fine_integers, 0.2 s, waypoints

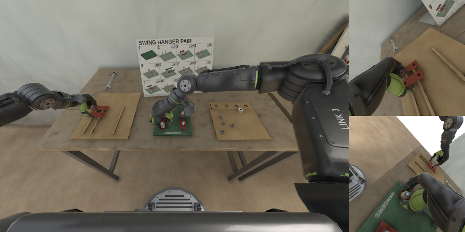R 413 54 31, 1 0 -100, -17 99 0, 28, tips 15 26 125, 23 68 125, 6 69 125, -10 42 58, -22 41 52. L 483 400 36, 3 0 -100, -100 0 -3, 21, tips 15 -21 125, 15 -72 125, 6 -43 74, -10 -40 66, -21 -39 60. Base. Head 0 50. Camera 99 2 462, 64 0 -77, 0 -100 0
41267,5400,3079,-2644,31204,15,2776,1486,2570,12453,2350,6782,12523,606,6911,12528,-987,4202,5832,-2193,4122,5220,48308,40009,3595,-22032,22057,-339,2108,1473,-2142,12463,1518,-7183,12516,589,-4317,7404,-986,-3991,6620,-2143,-3894,5969,0,0,0,-8,8708

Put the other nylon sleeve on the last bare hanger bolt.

41262,5405,3091,-2637,31201,21,2921,1498,2396,12454,2348,6844,12512,606,6864,12520,-987,3902,6232,-2179,4069,5525,48310,39991,3599,-22025,22052,-335,2095,1451,-2116,12407,1490,-7204,12516,582,-4313,7410,-987,-3992,6628,-2122,-3896,5978,-6,10,1,-14,8706
